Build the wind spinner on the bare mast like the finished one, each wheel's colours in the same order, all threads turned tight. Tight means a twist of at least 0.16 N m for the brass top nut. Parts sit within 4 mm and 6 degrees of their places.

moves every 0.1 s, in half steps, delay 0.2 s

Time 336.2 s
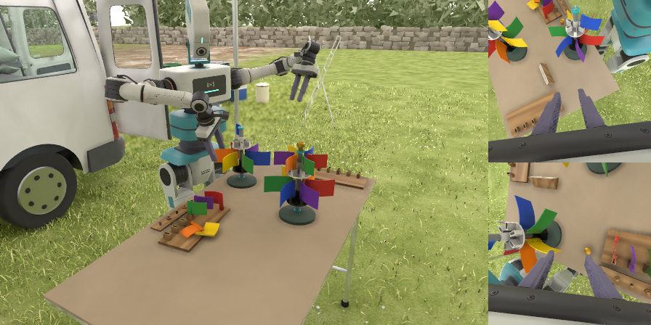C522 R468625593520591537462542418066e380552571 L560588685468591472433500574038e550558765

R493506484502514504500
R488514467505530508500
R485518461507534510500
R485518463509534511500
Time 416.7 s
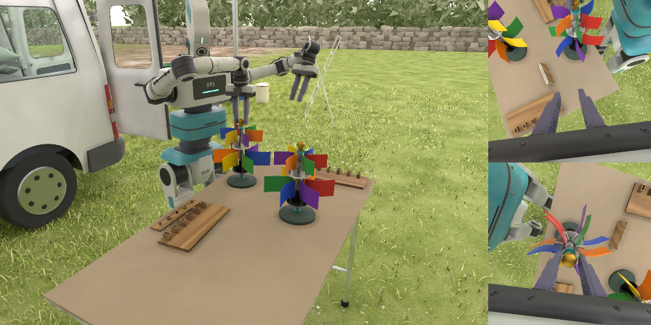C522 R492606643500600500598500480037e440538589 L560588685468591472433500574038e550558765

R500502500500396500500
R500500500500394500500
R500500500498394500500e508518499
R500500500498394500500
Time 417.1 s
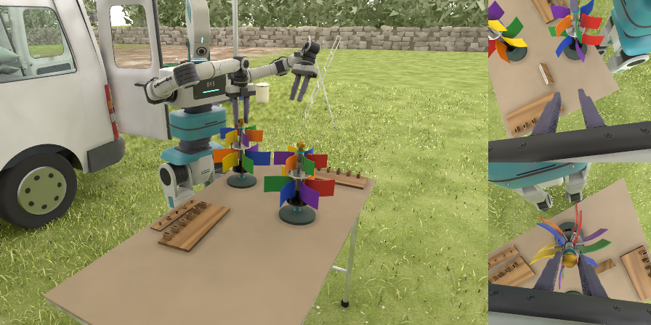C522 R492606643500600500582500557037e442545587 L560588685468591472433500574038e550558765

R500500500500394500500
R500500500500398500500
R500500500500418500500
R500500500500442500500
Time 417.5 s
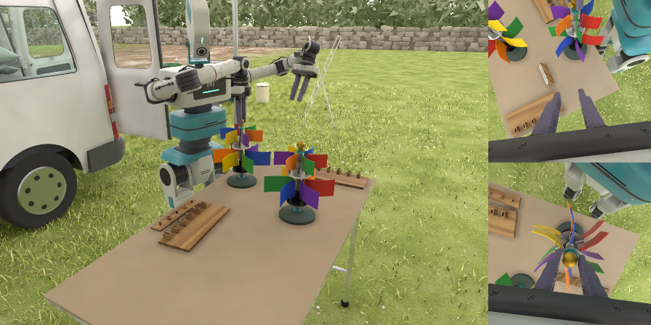C522 R492606643500600500515500599037e443549587 L560588685468591472433500574038e550558765

R500500500500468500500
hold
hold
R500500500498524500491e498488502
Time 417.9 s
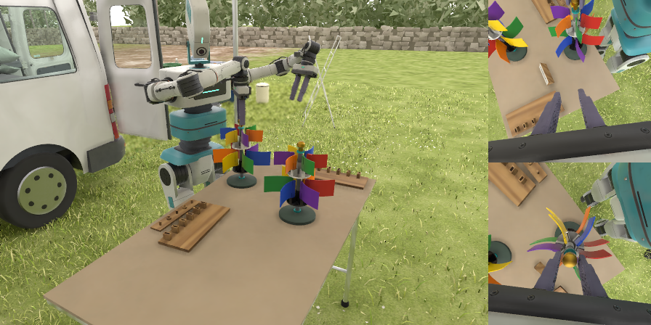C522 R492606643500600501478500597037e444551586 L560588685468591472433500574038e550558765

R500500500500550500500
R500500500500574500500
R500500500500594500500
R500500500500604500500e492474503
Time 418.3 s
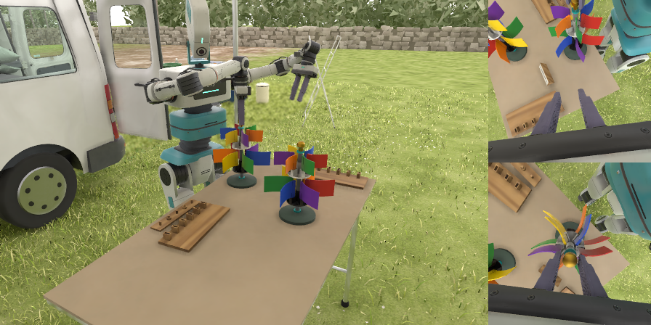C522 R492606643500600500504500600035e443549587 L560588685468591472433500574038e550558765

R500500500500606500497
R500500500500606500500
R500500500500606500496
R500500500500606500508e490472507
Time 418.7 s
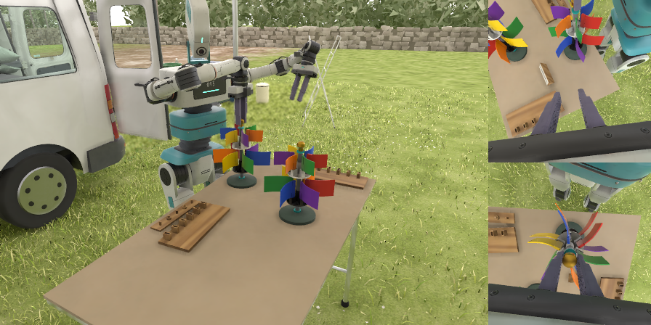C522 R492606643500600500573500568029e442544587 L560588685468591472433500574038e550558765

R500500500500606500500
R500500500500606500500
R502500500500606500500
R502500500500606500500e489468511
